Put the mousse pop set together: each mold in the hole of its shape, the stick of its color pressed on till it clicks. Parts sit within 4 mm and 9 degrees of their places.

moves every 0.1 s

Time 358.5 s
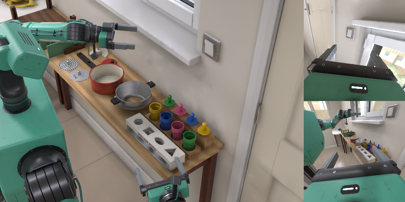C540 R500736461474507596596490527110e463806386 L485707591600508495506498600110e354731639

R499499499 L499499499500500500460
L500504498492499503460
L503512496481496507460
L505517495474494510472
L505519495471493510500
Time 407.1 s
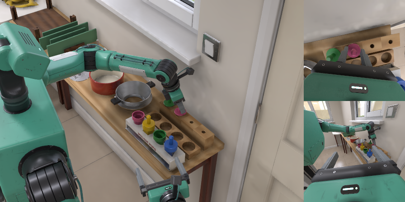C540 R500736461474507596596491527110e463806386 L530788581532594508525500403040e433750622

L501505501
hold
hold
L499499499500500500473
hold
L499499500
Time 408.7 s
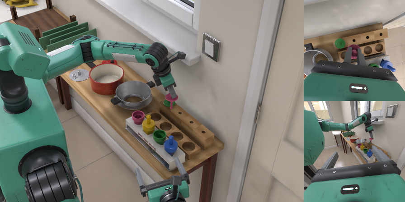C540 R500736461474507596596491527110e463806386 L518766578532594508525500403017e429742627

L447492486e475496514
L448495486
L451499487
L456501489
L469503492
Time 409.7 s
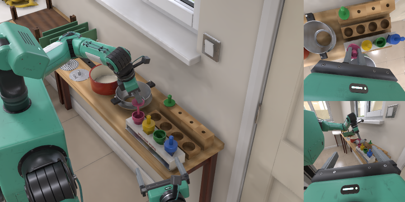C540 R500736461474507596596491527110e463806386 L487766570532594508525500403017e414742634

hold
L498511501
L498524501
L498529501
L499527500
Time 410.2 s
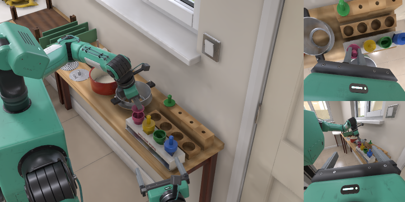C540 R500736461474507596596491527110e463806386 L487776571532594508525500403017e411746634

L499522500
L499517500
L499514500
L499514499e498503500
L498516500
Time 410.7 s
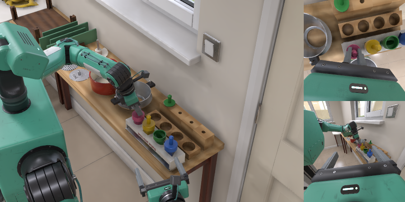C540 R500735461474507596596490527110e463806386 L487783570533594508525500403018e408749634

L498519500500500502500
L499517500
L499515500
L499504501
L499493501
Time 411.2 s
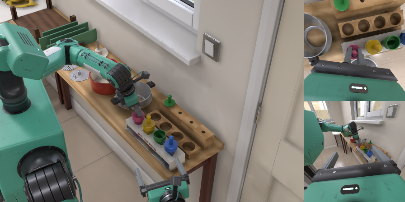C540 R501736461474507596596491527110e463806386 L487784571532594508525500403017e409750634

L498490500
L498491499
hold
hold
hold
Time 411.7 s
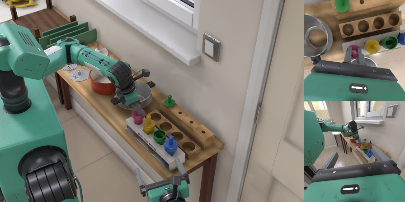C540 R500736461474507596596490527110e463806386 L487781571532594508525500403017e409749634

L498504500
L498508500
L498507500
L498503500500500500523
hold
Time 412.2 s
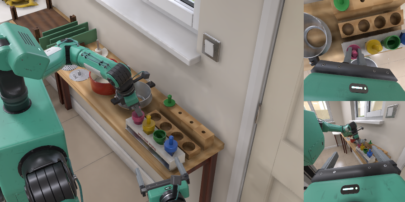C540 R500736461474507596596490527110e463806386 L487784571532594508525500403017e408750634

L499500500500500501500
hold
L500498500
L501488501
L505478505
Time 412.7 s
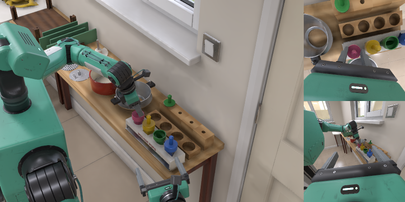C540 R500736461474507596596491527110e463806386 L487780571531595508525500403040e409749634

L517479515
L529487526
L537495532
L539500534e509495498
L537502532
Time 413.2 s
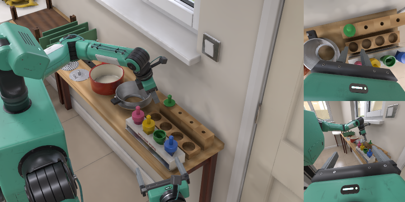C540 R501736461474507596596491527110e463806386 L505776586531595508525500403040e413745633

L533502529
L525501522500501499500
L515501513
L507500506
L502499502
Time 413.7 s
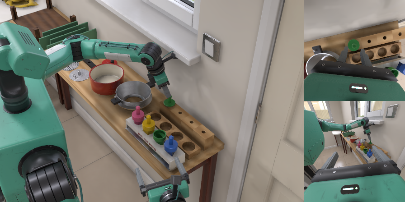C540 R500736461474507596596490527110e463806386 L515777595532595507524500403040e417745632

hold
L499500500
hold
hold
hold
L502507500
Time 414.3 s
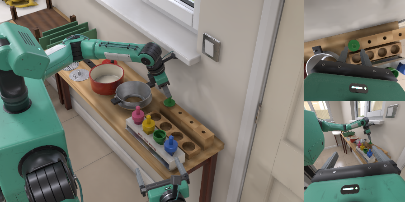C540 R500736461474507596596491527110e463806386 L515778595532594508524500403040e417745632

L505516501
L507521502
L507521502500499500500
L505517501
L503512501
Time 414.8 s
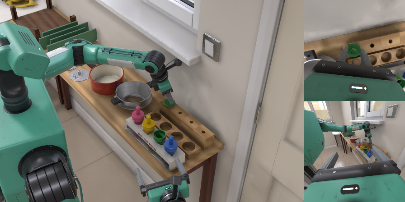C540 R500736461474507596596491527110e463806386 L519788596532595508525500403040e418749630

L501506500
hold
hold
L499499500500500500473
hold
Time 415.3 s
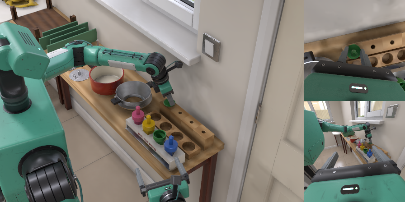C540 R500736461474507596596490527110e463806386 L520790596532595508525500403028e419750630

hold
hold
L499497500
L499487500500500500495
L499474500e504487502
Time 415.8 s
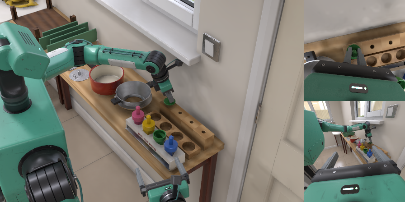C540 R500736461474507596596491527110e463806386 L520786596531595508525500403017e419749630

L499461499e506481503
L499452496
L496456484
L494466471
L491480460
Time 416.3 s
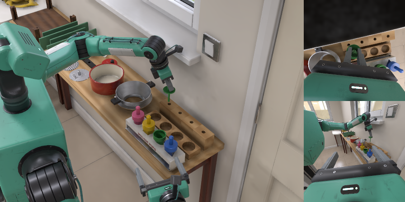C540 R500736461474507596596491527110e463806386 L518765587532595508525500403017e424740630

L489491452
L489498449
L489499449e522502486
L488499448e524501484
L488499449500500499500e526498482
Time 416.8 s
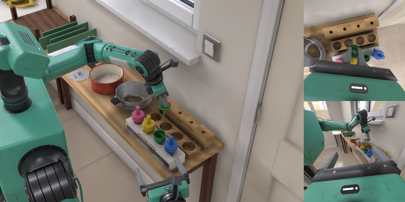C540 R500736461474507596596490527110e463806386 L512764559532595508525500403017e436741622

L489500453e523489486
L491501459e521489486
L493503471
L495505482
L497503492
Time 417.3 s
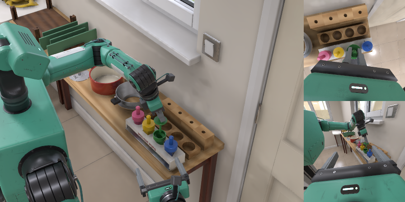C540 R501736461474507596596490527110e463806386 L508766542532594508525500403017e446738615

hold
hold
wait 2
L498511501
L497524501
L497529500
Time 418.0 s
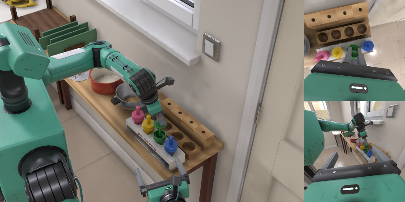C540 R500736461474507596596490527110e463806386 L508771542532594508525500403017e445741615

L498528500
L498523500500500501500
L498517501
L499514501
L499513500
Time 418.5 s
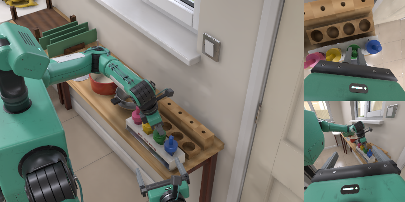C540 R500736461474507596596490527110e463806386 L508783542531595508525500403017e442748615

L498514500
L498519500e497506501
L499519500
L499515500
L499506500
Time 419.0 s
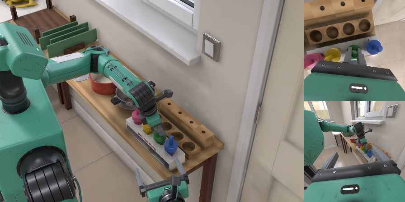C540 R500736461474507596596490527110e463806386 L508784542533594509525500403017e442748615

L498496500
L498493500
L498492500
hold
hold
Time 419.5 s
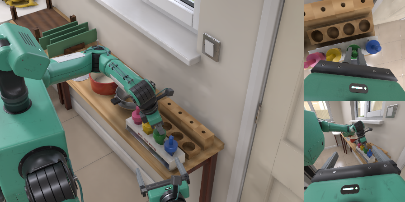C540 R501736461474507596596491527110e463806386 L508782542531595508525500403017e443747615

hold
L498502500
L498505500
L498504500
L499501500499500500523
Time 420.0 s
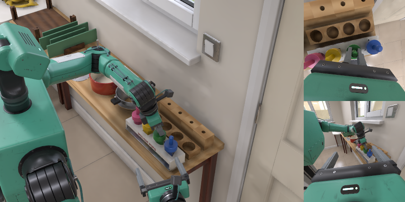C540 R501736461474507596596491527110e463806386 L508784542532595508525500403017e442747615

L499500500
hold
hold
L499498500
L498488500
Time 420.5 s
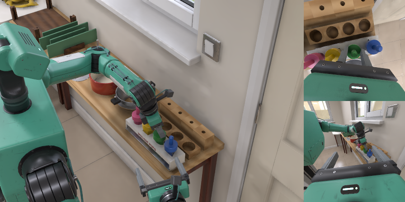C540 R500736461474507596596491527110e463806386 L508783542531595508525500403040e442748615

L498475501
L498464500
L497456499e509474499
L489456496e506459504
L480460493e503453505
